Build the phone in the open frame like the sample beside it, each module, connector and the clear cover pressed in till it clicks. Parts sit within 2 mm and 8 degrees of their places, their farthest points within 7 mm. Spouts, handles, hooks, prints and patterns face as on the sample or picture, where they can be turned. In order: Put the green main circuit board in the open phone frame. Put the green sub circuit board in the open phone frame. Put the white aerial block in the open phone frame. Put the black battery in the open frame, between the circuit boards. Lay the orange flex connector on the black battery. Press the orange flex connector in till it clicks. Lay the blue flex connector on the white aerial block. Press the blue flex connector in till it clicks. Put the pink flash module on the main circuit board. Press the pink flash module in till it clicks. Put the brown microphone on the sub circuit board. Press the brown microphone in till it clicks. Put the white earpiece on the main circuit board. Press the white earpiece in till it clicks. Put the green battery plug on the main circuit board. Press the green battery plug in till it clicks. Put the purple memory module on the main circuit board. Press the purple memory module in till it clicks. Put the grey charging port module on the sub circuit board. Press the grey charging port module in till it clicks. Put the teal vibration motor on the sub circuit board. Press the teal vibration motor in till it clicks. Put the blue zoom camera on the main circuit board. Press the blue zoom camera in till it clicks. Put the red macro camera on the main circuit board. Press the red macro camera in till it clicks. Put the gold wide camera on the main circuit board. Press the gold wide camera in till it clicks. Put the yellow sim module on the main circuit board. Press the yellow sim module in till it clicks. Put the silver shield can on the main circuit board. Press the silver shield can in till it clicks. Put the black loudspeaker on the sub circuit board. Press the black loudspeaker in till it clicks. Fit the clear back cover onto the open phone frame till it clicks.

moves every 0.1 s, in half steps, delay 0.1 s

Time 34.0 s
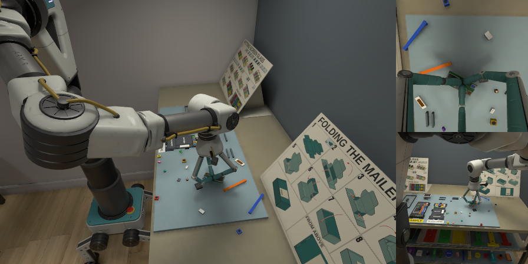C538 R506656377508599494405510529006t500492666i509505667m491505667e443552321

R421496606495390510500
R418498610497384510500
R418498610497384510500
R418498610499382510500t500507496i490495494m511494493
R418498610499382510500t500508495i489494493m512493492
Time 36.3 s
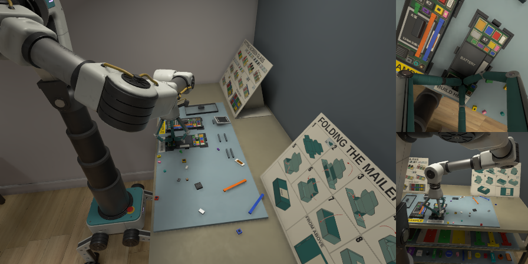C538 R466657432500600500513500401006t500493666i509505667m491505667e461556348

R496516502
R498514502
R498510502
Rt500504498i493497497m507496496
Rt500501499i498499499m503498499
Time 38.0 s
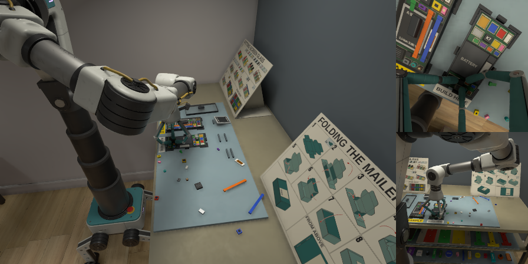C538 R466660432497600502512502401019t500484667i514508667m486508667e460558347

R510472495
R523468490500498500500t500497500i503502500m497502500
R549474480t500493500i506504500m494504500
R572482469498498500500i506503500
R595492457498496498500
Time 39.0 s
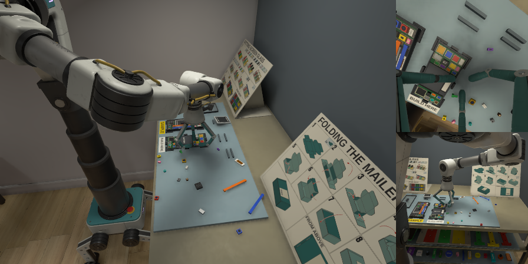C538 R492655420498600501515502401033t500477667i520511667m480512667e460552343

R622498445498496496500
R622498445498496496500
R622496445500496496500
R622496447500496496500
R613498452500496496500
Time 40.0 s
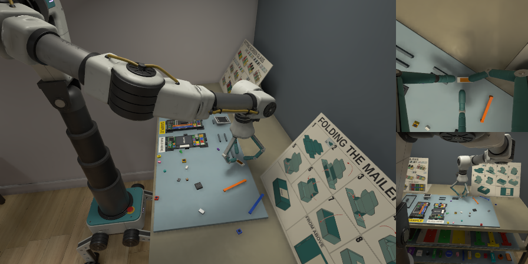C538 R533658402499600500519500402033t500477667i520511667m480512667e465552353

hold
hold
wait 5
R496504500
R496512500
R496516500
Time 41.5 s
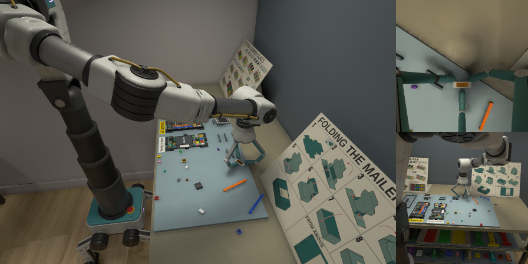C538 R534662401500600500520500402032t500478667i520511667m481511667e465555355

Rt500503499i496498499m504498499
Rt500501500i498499500m502499500
Rt500504500i496498500m504498500
Rt500504501i496498501m500500501
Rt500504500i496498500
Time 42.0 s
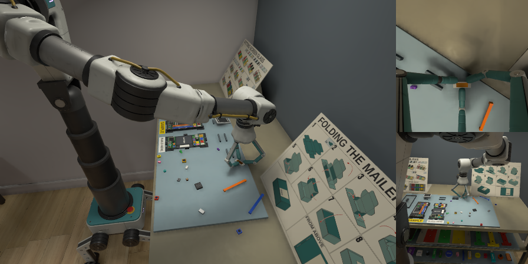C538 R534662401500600500520500402019t500484667i514508667m486508668e465555355

Rt500500499i498500499m503498499
Rt500502498i497499497m505497497
Rt500501499i498500498
R496494500
R496490502
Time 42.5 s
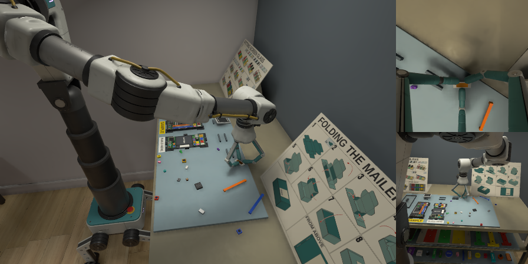C538 R534662401500600500520500402015t500487666i512505666m486508667e465555355

R498480502
R496470502
R486468507500494500500
R471472512500488500500
R448482524498476500500t500501499
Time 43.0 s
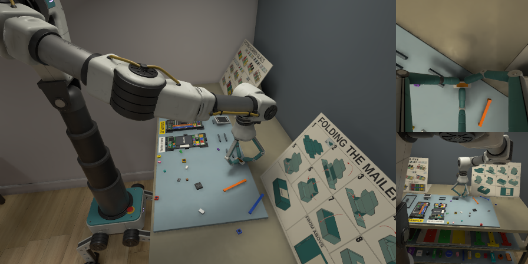C538 R534659402500600500520500402015t500487666i512505667m486508667e465553354

R426488535498464500500i497501499
R407492545496454500500e492486471
R391496552496446500500e492486473
R382496555496442500500i497500499m505497498
R376498557496440502500
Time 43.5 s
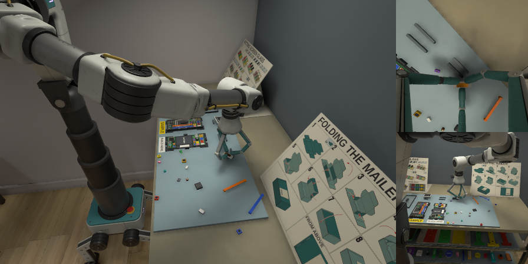C538 R521657408501600498542498409015t500487666i512505666m486508667e464550348

R376498557496440502500
R378498559496438504500
R378498559494438504500t500502499
R380498559494440504500
R387498552494446504500m506497497
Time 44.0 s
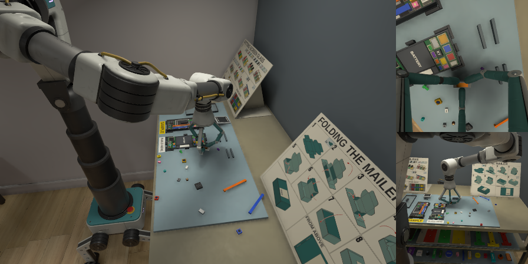C538 R497657418501600496575496434015t500487666i512505666m486508668e463549347

R401498545496452502500
R424502534498464502500
R448506524498474502500
R469508516i497501499
hold
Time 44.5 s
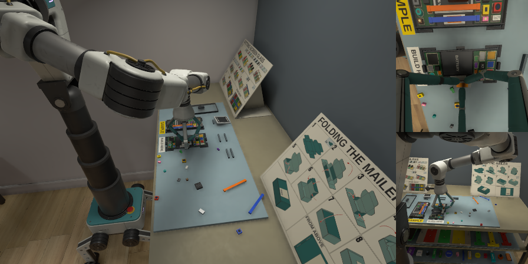C538 R480657426501600493591496459015t500488666i512505666m486508668e465550350

hold
hold
R498498500
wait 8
Rt500501500m506496496
R498500502
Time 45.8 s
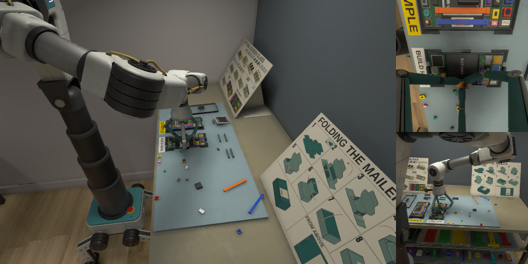C538 R478658427501600493592497462015t500488666i512505666m486508668e465551351

R496504500502502500500
R496508500502504500500
R496512500
R498510500
R498508502
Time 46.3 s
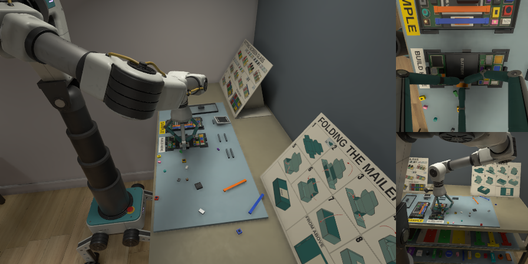C538 R478659427501600494592497461015t500488666i512505666m486508668e465552351

R498504502t500501500i498501500m504498498
Rt500501500i499500500m501500500
Rt500499500i501500500m499500500
Rt500498500i502501500m498501500
Rt500497500i503502500m497501500
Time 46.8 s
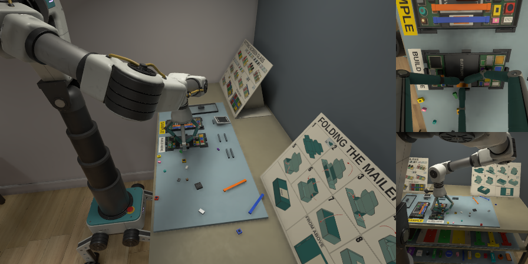C538 R478661427501600494592497460015t500488666i512505667m486508668e465552351

Rt500492500i506505500m494503500
Rt500492501i506505501m496502500
hold
hold
hold
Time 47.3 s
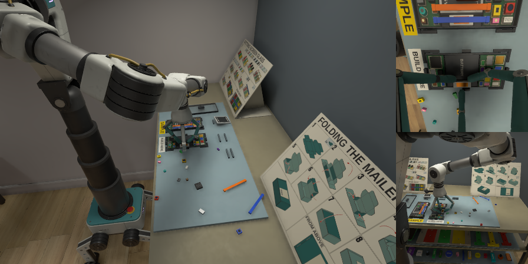C538 R478661427501600494592497460031t500478667i519511667m480511668e465552351

R498496502
R498490502
R498482502
R498468500504500500500
R498460500
R498452500506500500500
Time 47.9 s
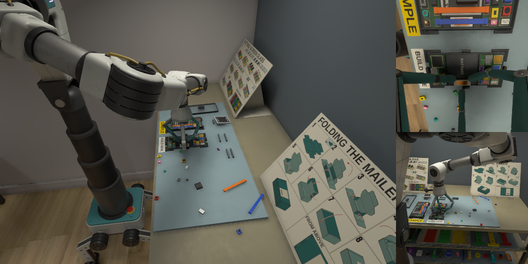C538 R478658427500600495592497460032t500478667i519511668m480511668e465551351

R498450500508500501500
R498450500508500501500
R498458500
R498470500504500500500
hold
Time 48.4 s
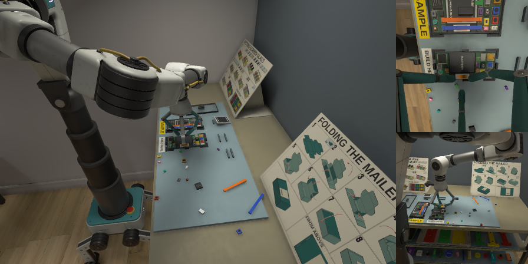C538 R478649427500600499592500460032t500478667i519511668m480511668e464547345

hold
hold
R496498502
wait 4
R498498502t500497503i502501502m499501502
Rt500483517i513508516m487508516
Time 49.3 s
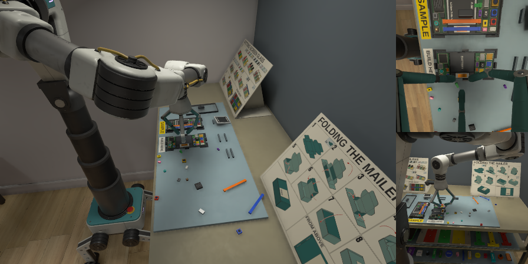C538 R478648427500600500592500460032t500478667i519511668m480511668e463546344

Rt500457530i536521530m464521530
Rt500441527i553531528m447531528
Rt500452514i547527514m453527514
Ri528516502m473516502
Rt500487499i510506499
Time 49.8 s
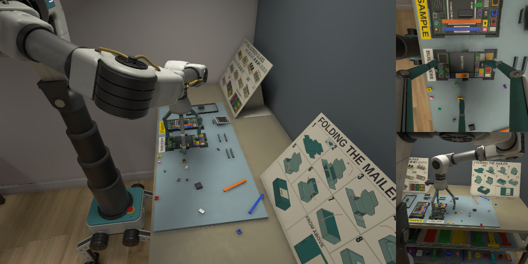C538 R478648427500600500592500460156t500416700i574542700m426543701e463546345

Rt500493499
hold
R498494502t500506500i495497500m504497500
R498486502t500512500i491495500m509495500
R502480506500504500500t500512500i490494500m510494500
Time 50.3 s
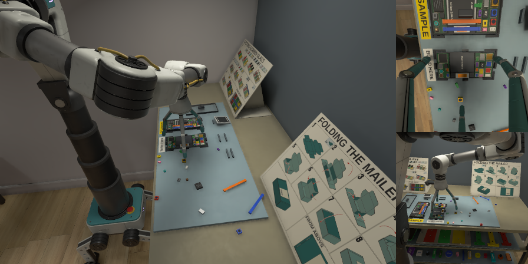C538 R478648427500600500592500460175t500405700i582547700m418548700e463546345

R513478515500510502500t500511500i490494500m509495500
R530482532498518502500t500512500i490494500m509495500
R554488552498530504500t500511500i490495500m509495500
R575492573498542506500t500511500i490495500m509495500
R595496587496552506500t500511500i490494500m509495500
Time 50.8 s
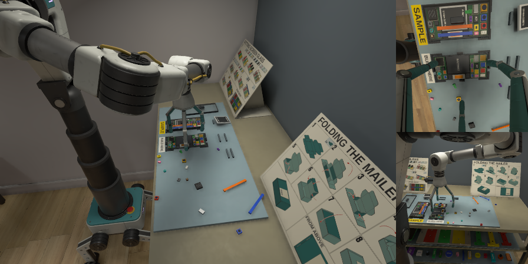C538 R482645431499600500588501453138t500426700i565538700m434538700e465546348

R605496599497560508500t500511500i490494500m509495500
R610498604494562506500t500511500i490494500m509495500
R612496608494564506500t500512500i490494500m510494500
R614496608494564506500t500512500i490494500m510494500
R610498602494562504500t500511500i490494500m510494500
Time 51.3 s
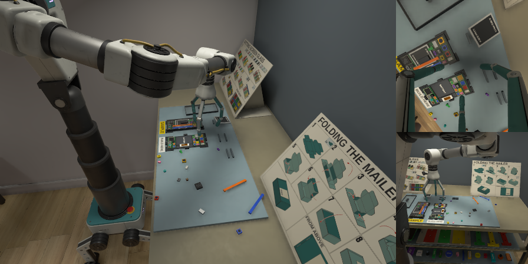C538 R501645448493600498565503424103t500444700i550529700m448530700e472549371

R599500591494556504500t500505500i496498500m509495500
R580506576494546502500t500503500i496498500m504498500
R558516554496534500500i499500500m500500499
R537520535498522500500t500507499i491495499m507496499
R519514519498514498500t500501500i499499500m502499500
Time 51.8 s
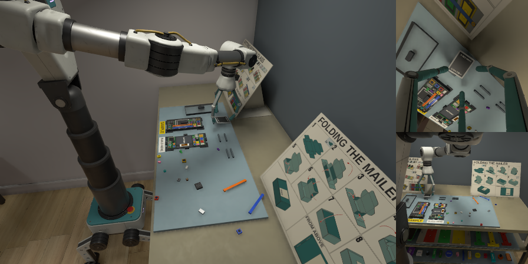C538 R520646466487599498534502406081t500454700i540524700m458524700e471551402

Rt500499500
R500502502500502498500
hold
hold
hold
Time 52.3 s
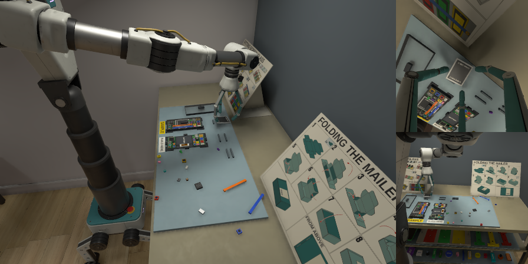C538 R522648468488599498528502404077t500455699i539522700m461523700e470551408

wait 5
R496496500
hold
hold
hold
R496506502
R496514502502500500500
